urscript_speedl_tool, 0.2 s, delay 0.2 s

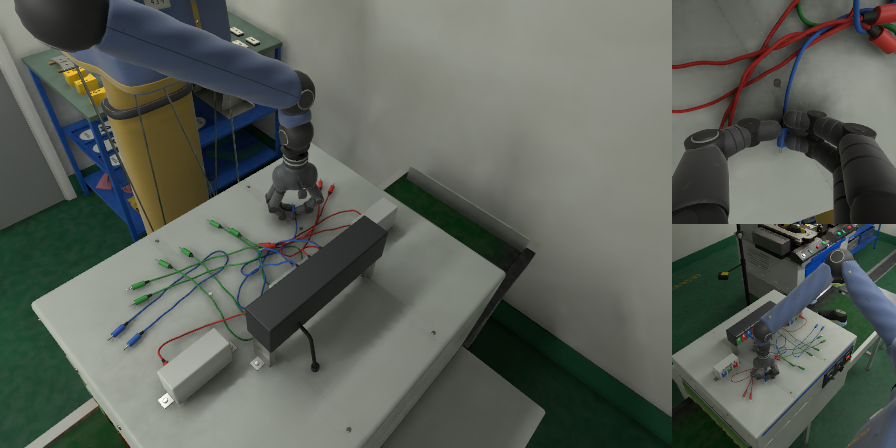R -32 880 822, 0 100 0, -97 0 -23, 2, tips 0 -15 159, 15 9 161, -15 11 161. Base. Camera 887, 7 74 67, 100 -9 0

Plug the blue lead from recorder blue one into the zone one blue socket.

speedl(in_tool([-0.017, -0.084, -0.105, 0.01, 0.00, 1.03]), a=5)
rq_move(255)
set_thumb([0.000, 0.008, -0.007])
set_index([0.000, -0.010, -0.008])
set_middle([0.000, -0.005, -0.002])
set_base([0.000, 0.000, 0.00])
